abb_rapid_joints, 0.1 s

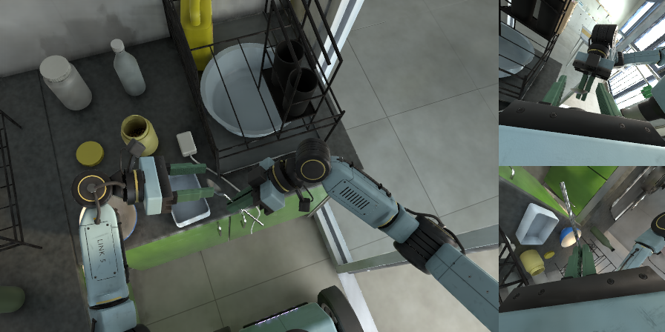R joints 40 5 -40 83 69 -75 -12, 461 99 1022, -4 79 -61, -82 32 47, 5. L joints 44 26 -21 67 -71 94 -52, 512 147 1100, -13 -95 -27, -92 2 39, 56. Torso joints 400. Camera 287 173 1824, 29 -16 -94, -33 -94 6
T_ROB_R: MoveAbsJ [40.3,4.8,-40.0,82.9,69.4,-75.5,-12.3], vmax, fine, tool0;
T_ROB_R: g_MoveTo 4.7;
T_ROB_L: MoveAbsJ [44.5,25.8,-21.4,67.2,-71.2,93.9,-52.2], vmax, fine, tool0;
T_ROB_L: g_MoveTo 55.8;
Set_torso [399.7];

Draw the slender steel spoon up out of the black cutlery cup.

T_ROB_R: MoveAbsJ [39.7,4.6,-39.4,83.2,69.2,-75.4,-8.7], vmax, fine, tool0;
T_ROB_R: g_MoveTo 0.0;
T_ROB_L: MoveAbsJ [41.7,28.2,-20.9,74.4,-72.4,89.6,-44.6], vmax, fine, tool0;
T_ROB_L: g_MoveTo 31.8;
